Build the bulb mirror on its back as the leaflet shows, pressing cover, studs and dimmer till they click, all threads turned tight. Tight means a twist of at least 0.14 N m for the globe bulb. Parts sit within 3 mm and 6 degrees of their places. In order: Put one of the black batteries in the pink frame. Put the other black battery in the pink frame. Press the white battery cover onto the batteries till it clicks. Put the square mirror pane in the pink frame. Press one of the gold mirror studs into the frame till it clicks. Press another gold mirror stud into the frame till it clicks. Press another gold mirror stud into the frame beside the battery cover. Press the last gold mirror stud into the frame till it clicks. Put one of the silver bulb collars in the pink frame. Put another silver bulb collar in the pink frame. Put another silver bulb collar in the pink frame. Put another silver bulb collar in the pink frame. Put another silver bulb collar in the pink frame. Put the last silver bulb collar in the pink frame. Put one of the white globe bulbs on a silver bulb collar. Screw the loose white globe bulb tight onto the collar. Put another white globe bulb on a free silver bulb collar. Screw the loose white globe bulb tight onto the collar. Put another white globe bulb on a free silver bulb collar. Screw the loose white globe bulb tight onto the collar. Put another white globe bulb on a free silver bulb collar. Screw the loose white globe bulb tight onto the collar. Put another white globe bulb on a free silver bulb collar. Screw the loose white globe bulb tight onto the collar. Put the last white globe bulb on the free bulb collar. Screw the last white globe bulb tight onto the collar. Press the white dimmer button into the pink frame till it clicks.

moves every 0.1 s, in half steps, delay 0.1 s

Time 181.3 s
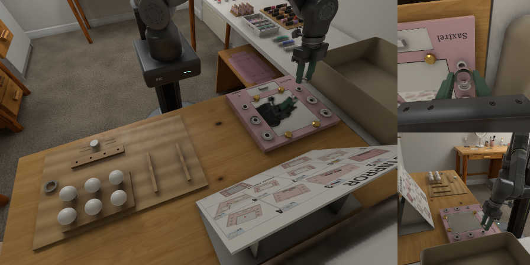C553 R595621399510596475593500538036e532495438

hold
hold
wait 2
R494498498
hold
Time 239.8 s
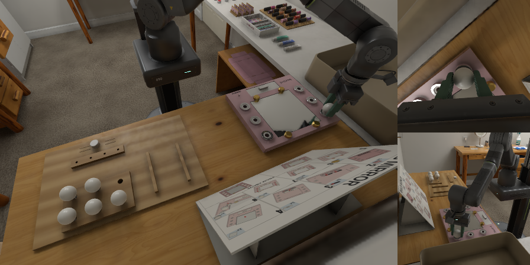C553 R607625365499600500481500402044e543519411

hold
R497500501500492500500
R497498501500450500500
R497498501500408500500
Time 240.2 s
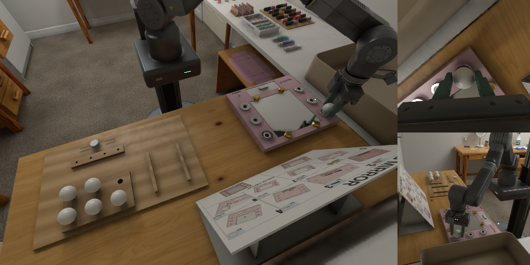C553 R607625365499600500483500401044e543519411

R497498501501390498500
R497498501500386500500
R498498499500386500500
R499498502500386500500
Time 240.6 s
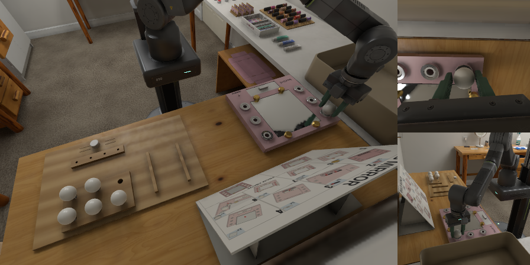C553 R607625365500600500557500418044e542518411

R497498501500386500500
R497496501500392500494
R498498499500434500500
R497498501500478500500
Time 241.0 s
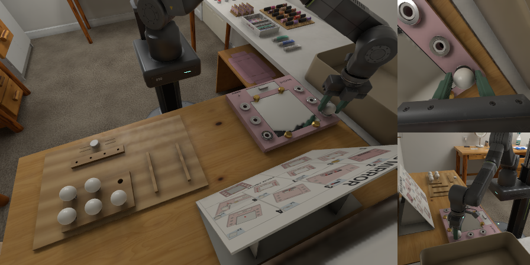C553 R607625365500600500599500489044e542518412

R497498501
R497498501500500500494
hold
R497498501500508500494
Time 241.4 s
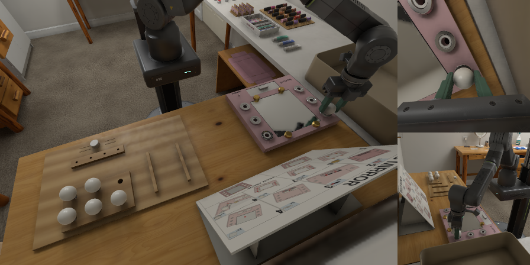C553 R608625365500600500600500499038e542518411

R497498501500548500500
R497498501500592500500
R497498501500610500500
R497498501500614500500
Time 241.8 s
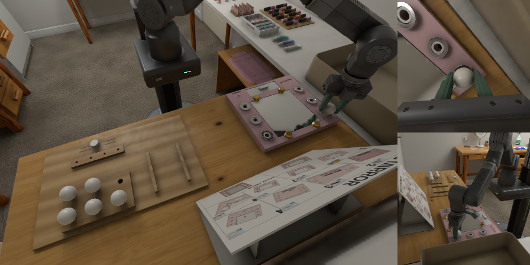C553 R608625365500600500593500463038e542519411

R497496501500616500500
R497496501500614500500
R497496501500614500500
R497496501500608500500
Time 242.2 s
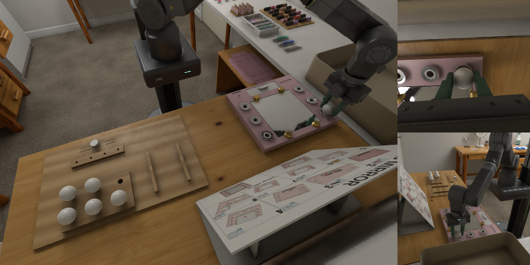C553 R608625365500600500532500405038e543519411

R497496501500570500500
R497498501498528499504
hold
R497498501500504500504
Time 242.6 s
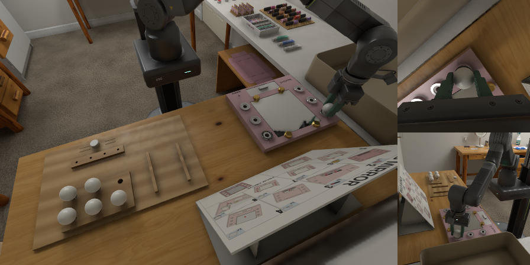C553 R608625365500600500483500402038e543519411

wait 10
R497500501500502500510
hold
hold
hold
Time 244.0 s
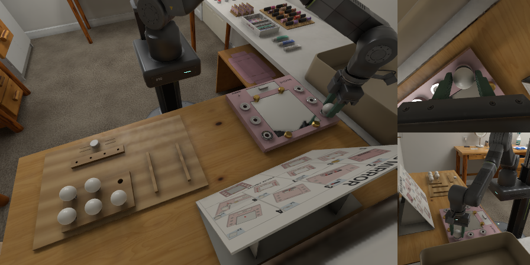C553 R607626365499600500482500402048e543519411

R497488501
R497470501
R494450500501498498500
R489430496501496498500
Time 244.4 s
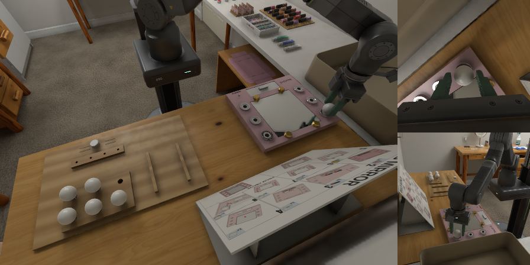C553 R607622365499600500481500402048e542517412

R465426486500482500500
R430438469500462500500
R403454456500450500500
R392466452500442500500
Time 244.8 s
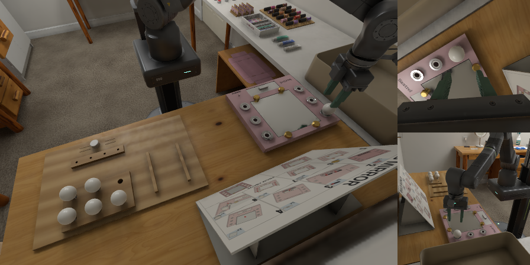C553 R597608361500600500501500400048e534507411

R390476451499438502500
R390484451499436502500
R388490451500434500500
R387494448500434500500
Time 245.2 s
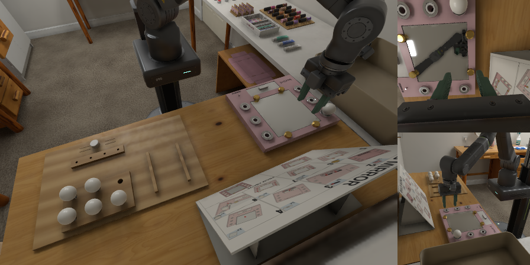C553 R573603350500600500547500412048e520495407

R387496448500432500500
R388498451500432500500
R388498451499432502500
R388498451499432502500
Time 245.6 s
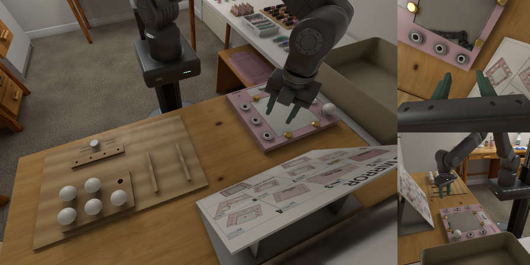C553 R548603338501600500584500447048e508489401

R389498449500432500500
R387498448500430500500
R386500450499430502500
R388498451497432501500
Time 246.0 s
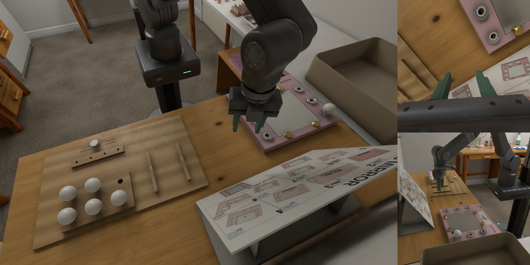C553 R523603327500600500600500496048e496487395

R388498451498432499500
R388498451500432500500
R389498449499432502500
R391498449499430502500
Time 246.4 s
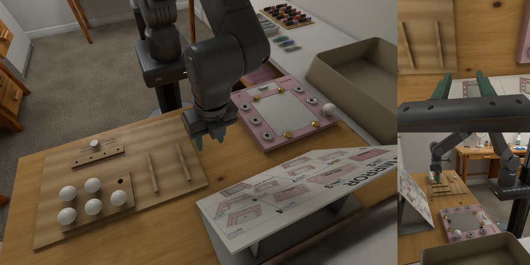C553 R498603316501600500589499546048e485486388

R390500451499430502500
R388500451499432502500
R389502449500434500500
R390508451500438500500
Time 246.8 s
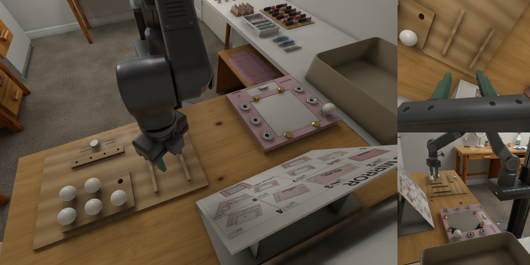C553 R473603304500600500554499584048e474489381

R394520453497448501500
R401532455497460501500
R414540462499474502500
R430544469499486502500
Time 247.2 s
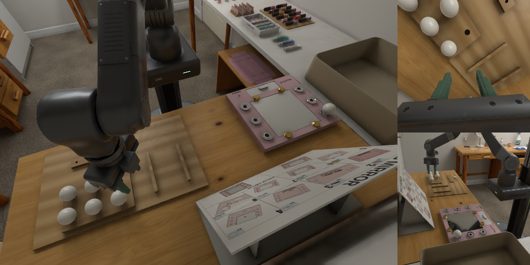C553 R450609294501600500520500598048e462496371

R450536479
R469526487
R483514494
R494504500500500500500
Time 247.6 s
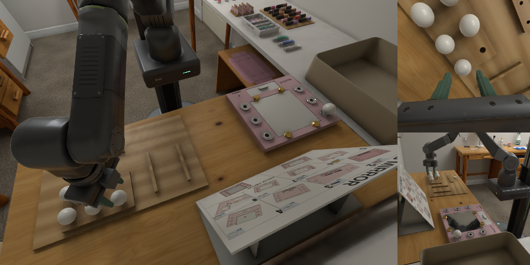C553 R440616289500600500517500599048e456504364

hold
hold
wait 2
R505498504
hold
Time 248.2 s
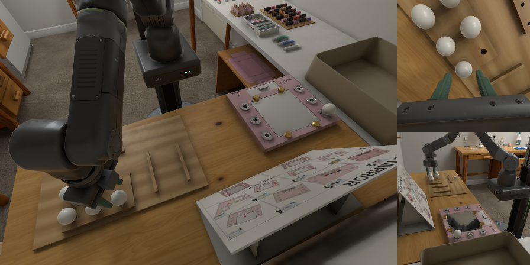C553 R440617289500600500516500599048e456505364

hold
hold
R501508503
R501520503
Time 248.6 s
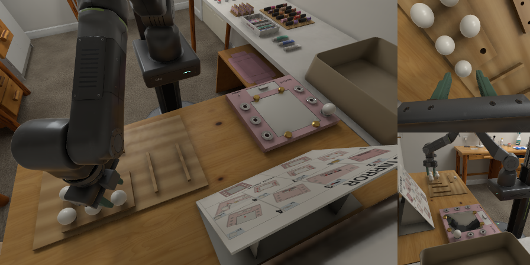C553 R440617289500600500516500599048e456504364

R502530501
R500534500
R499532502
R499526502
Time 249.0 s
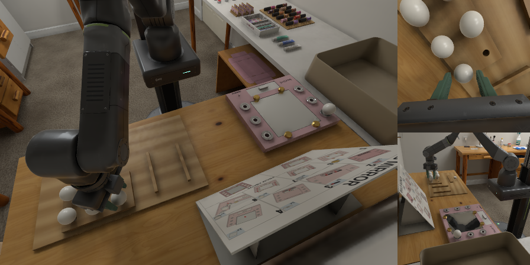C553 R440624289500600501516499599048e456508361

R501514503
R501506503
hold
hold
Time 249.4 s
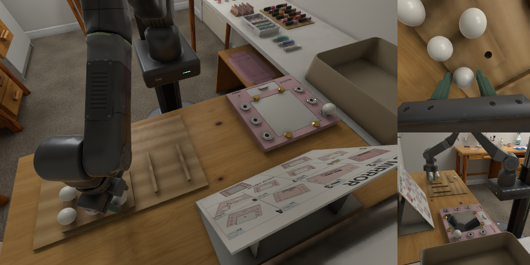C553 R440627289500600500516499599048e456510360

R501498503500500500494
hold
hold
R499498502498500499494
hold
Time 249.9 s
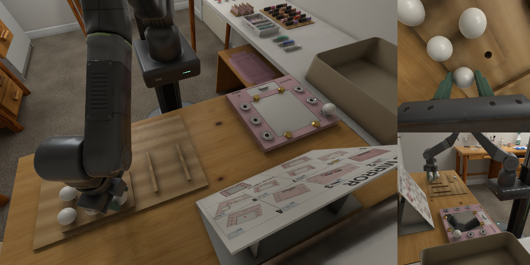C553 R440627289500600501516499599042e456510360

R501498503500500500494
hold
hold
hold
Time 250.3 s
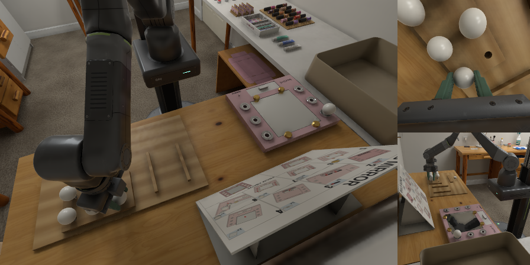C553 R440627289500600500516500599038e456510360

hold
R499482502
R501462503
R505440504500498500500
R514430509500492500500
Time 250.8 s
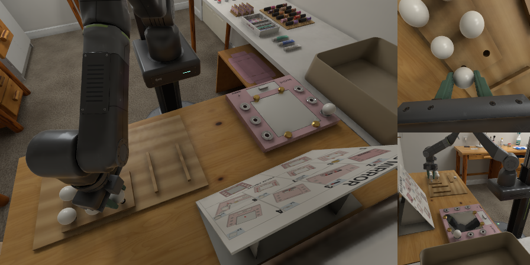C553 R440622289501600500516500599038e456508361

R548446525500470500500
R584468544500448500500
R604482553499438502500
R606488554500434500500
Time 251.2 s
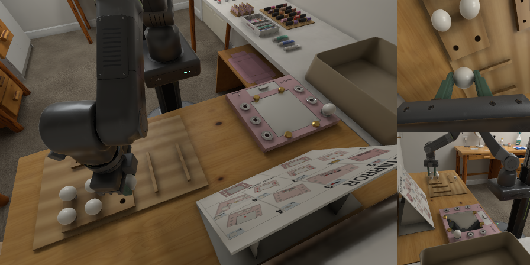C553 R453612296500600500488500599038e461499368

R604492553500432500500
R602494552500434500500
R602496552501434498500
R601496552501434498500
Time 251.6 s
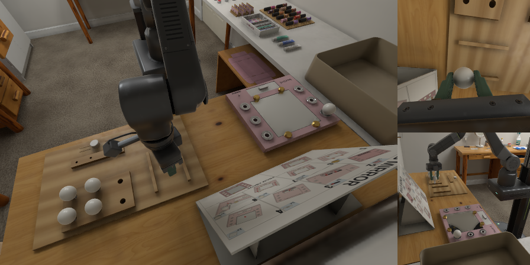C553 R477611307500600500441500581038e473492377

R599498549500434500500
R599498549500434500500
R599498551501434498500
R599498551501432498500
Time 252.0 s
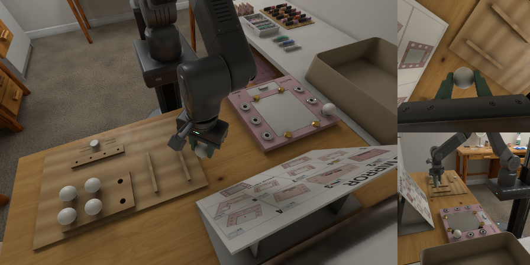C553 R499610318500600500409500541038e484489384

R597500550500432500500
R597498549500434500500
R599498549501434498500
R597500549501434498500
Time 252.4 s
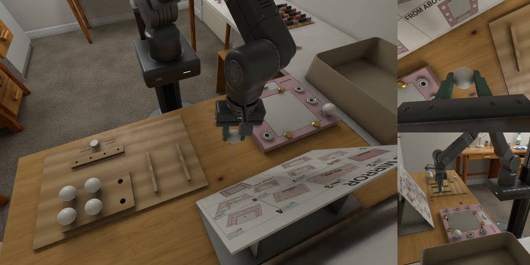C553 R521610328499600500401499490038e495489391

R596502548500438500500
R592504547500444500500
R577514541501458498500
R559524531501476498500
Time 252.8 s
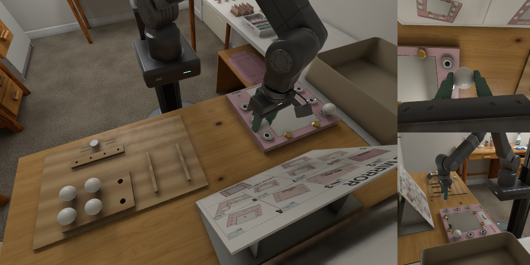C553 R542612338499600500415499447038e506491397

R539526522
R525518513
R509508505
hold
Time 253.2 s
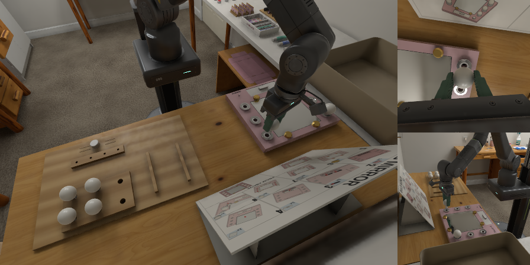C553 R551617342500600500419500442038e512494398

R497498501
hold
R497498501500498500500
R497498501
hold
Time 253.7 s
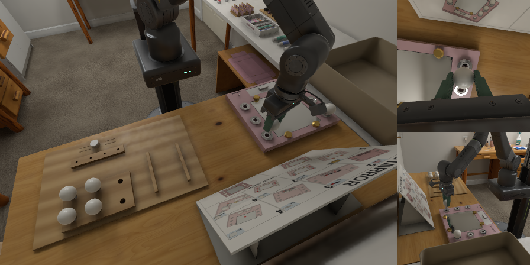C553 R551617342500600500419500441038e513494398

hold
hold
R496498501
R494498500
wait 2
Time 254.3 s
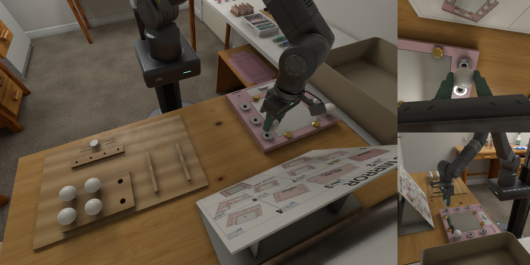C553 R550617342500600500419500441038e512494398

hold
R498512499
R498524499
R498524499
R497516501
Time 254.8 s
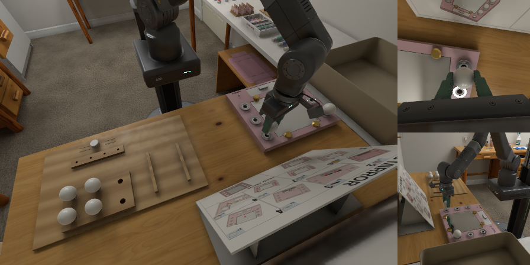C553 R550620342500600500419500441038e513496397

R497514501
R499512502500508500500
R499506502500548500500
R500500500498588499500
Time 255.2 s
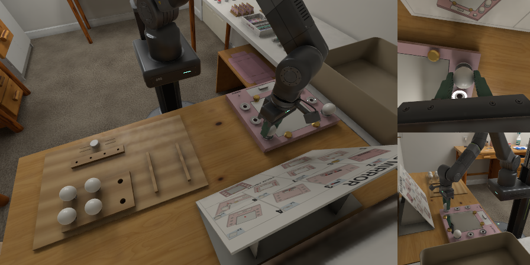C553 R550623342499600500418500443038e515498396

R498500499500606500500
R498500499500608500500
R498500499498608499500
R498500499498610499500
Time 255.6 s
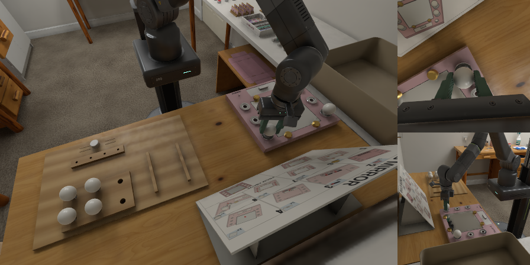C553 R550624342500600501401500514038e515498395

R497500501500610500500
R496500501500610500500
R496500501500610500500
R496500501500610500500
